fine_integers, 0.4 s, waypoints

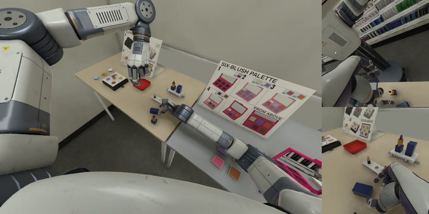R 527 79 45, 4 64 -77, 100 -6 0, 26, tips 15 19 124, 15 75 126, 6 44 74, -10 41 66, -21 40 59. L 484 164 303, 0 0 -100, 100 -3 0, 30, tips 15 -25 124, 24 -69 125, 7 -69 125, -10 -40 66, -21 -39 60. Base. Head 9 52. Camera 124 11 592, 61 9 -79, 15 -99 0
52685,7868,4509,-18819,-17694,-6774,2587,1485,1854,12437,1484,7510,12553,604,4372,7434,-965,4063,6608,-2090,3951,5940,48430,16405,30273,-22531,-21872,25,2958,1497,-2467,12411,2386,-6931,12477,670,-6918,12494,-997,-4019,6603,-2107,-3907,6000,0,0,0,1539,9077

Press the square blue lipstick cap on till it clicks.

52824,10094,1875,-18856,-17566,-6902,2575,1495,1841,12438,1458,7518,12552,599,4376,7447,-966,4064,6561,-2153,3955,5890,48450,16442,30248,-22531,-21855,12,2910,1516,-2471,12414,2383,-6937,12475,667,-6923,12491,-1004,-4014,6585,-2108,-3907,5927,15,36,-9,1531,9075
